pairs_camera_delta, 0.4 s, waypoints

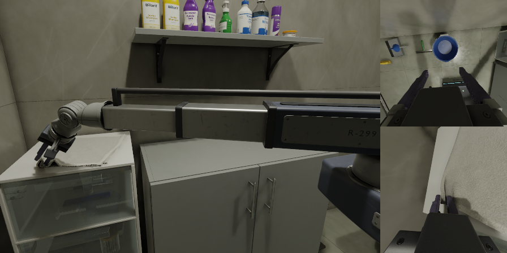R -472 104 649, -69 58 45, 73 52 45, 17. L -183 387 -82, 1 96 27, -31 -25 92, 80. Camera 1182, 0 -96 -27

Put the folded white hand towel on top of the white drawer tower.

R: position x=+3 y=-3 z=-3 rotation rx=+0.6 ry=-0.2 rz=+1.0 grip=+10
